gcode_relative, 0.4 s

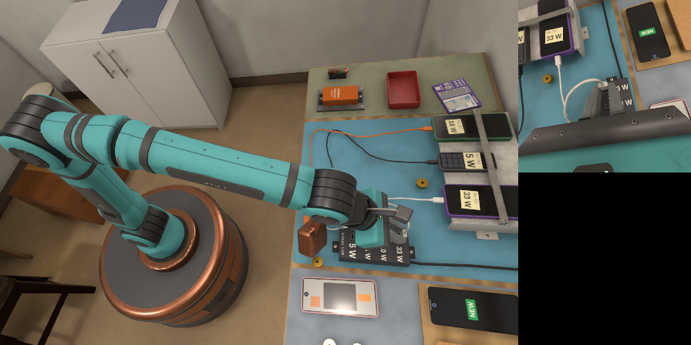R 845 -242 901, 59 -13 -80, -22 -98 0, 15. Camera 690 -445 1568, -17 52 -84, 97 -7 -24

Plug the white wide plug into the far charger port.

G91 G1 X-2.7 Y3.8 Z-14.2 A-0.9 B-2.4 C-0.2 S0.0
